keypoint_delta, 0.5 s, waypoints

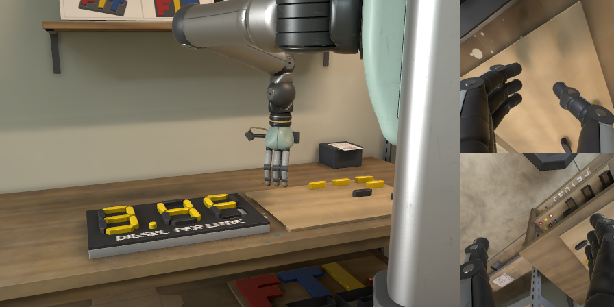R 587 148 952, 0 100 0, -96 0 29, 126, tips 0 -75 145, 23 74 147, 0 74 147, -23 74 147. L 131 347 1190, -1 100 0, 27 1 96, 40, tips 0 30 145, 23 -28 147, 0 -28 147, -23 -28 147. Base. Camera 425, 0 23 97, 100 1 0

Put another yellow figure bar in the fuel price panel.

R501500500 L621511603463499500535500501t500500500i500499500m500500500r500500500 B500500500
